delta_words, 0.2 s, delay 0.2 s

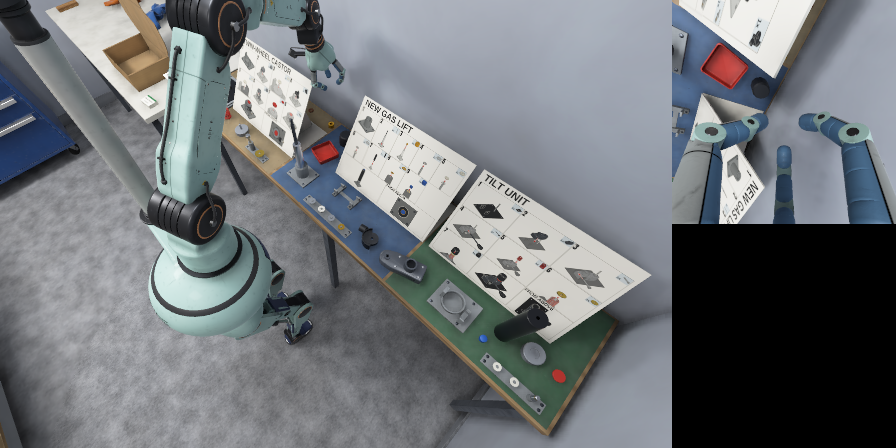R -48 659 922, 23 95 23, 70 -32 64, 39, tips 0 -28 147, 23 13 146, -24 14 146. Base. Camera 936, -4 87 49, 100 4 0

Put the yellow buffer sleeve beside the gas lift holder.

R right 41 down 91 near 4 tipaway 2 ccw 3 tipleft 15 open 1t500500500i500500500m500500500 B500500500
